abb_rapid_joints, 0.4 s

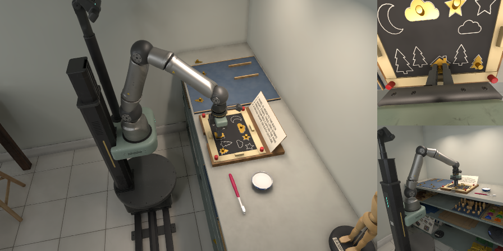R joints 24 16 -9 103 3 61 -34, 446 -245 47, 0 0 -100, 0 -100 0, 11. Torso joints 279. Base. Camera 232 -1123 1010, 6 70 -71, 98 -16 -8
MoveAbsJ [24.1,16.4,-8.5,103.1,3.0,60.9,-33.7], vmax, fine, tool0;
g_MoveTo 11.0;
Set_torso [278.8];
Set_base [0.0,0.0,0.0];

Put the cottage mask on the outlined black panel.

MoveAbsJ [24.1,16.7,-8.5,103.6,3.0,60.0,-33.7], vmax, fine, tool0;
g_MoveTo 0.0;
Set_base [0.0,-0.1,0.0];
